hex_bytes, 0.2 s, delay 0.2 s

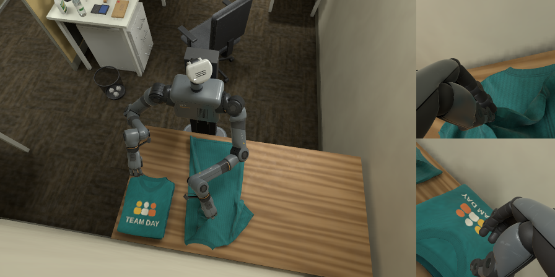R -388 1355 421, 1 99 -13, 4 -13 -99, 36, tips 17 20 123, 26 73 125, 6 73 125, -15 73 121. L 0 1436 183, 5 100 -8, -47 10 88, 0, tips 14 -39 124, 23 -45 123, 6 -52 127, -13 -48 121. Base. Camera 1557, 0 91 41, 100 0 0

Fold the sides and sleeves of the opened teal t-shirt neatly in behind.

8008008008008008009FB8008008008008008008008008008008008007F27FB8377E37F97EEFFF800800800800800800800800800800800800800800800
